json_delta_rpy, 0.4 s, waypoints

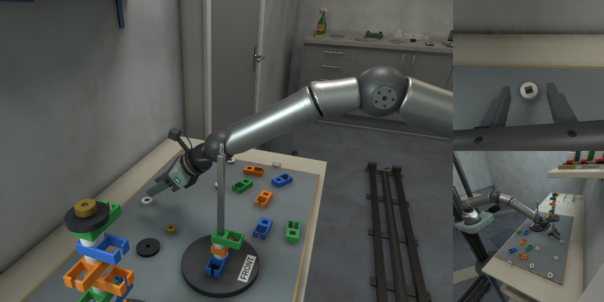R 899 97 75, 78 8 -62, 11 -99 1, 46. Base. Camera 496 734 566, 27 -84 -46, -95 -32 2

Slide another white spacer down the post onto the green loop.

{"arm": {"position": {"x": 26.1, "y": 5.1, "z": -45.9}, "rotation": {"roll": 0.7, "pitch": -0.7, "yaw": -1.1}}, "base": {"forward": 0.0, "left": -0.2, "turn_left": 0.0}}
